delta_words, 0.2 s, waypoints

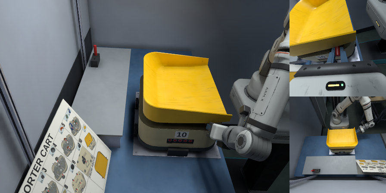R 275 600 579, -16 57 81, 96 26 1, 15. Base. Camera 769, 4 63 78, 100 -6 0

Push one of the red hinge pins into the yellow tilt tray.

R up 1 away 4 tipaway 0 open 15 B500500500
